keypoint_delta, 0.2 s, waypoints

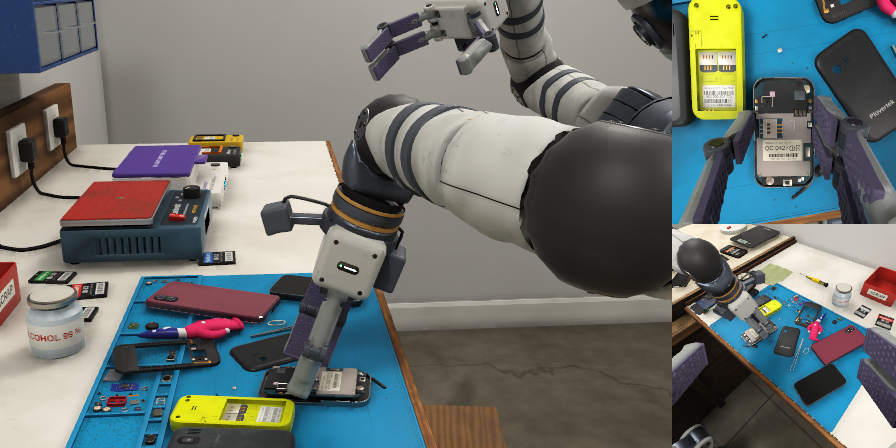R 88 94 870, -58 50 -64, -72 5 69, 120. L -27 340 634, -33 94 5, 8 -2 100, 50. Camera 374, 0 31 95, 100 0 0

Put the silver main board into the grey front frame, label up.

R500500500 L499500500503500507501500493
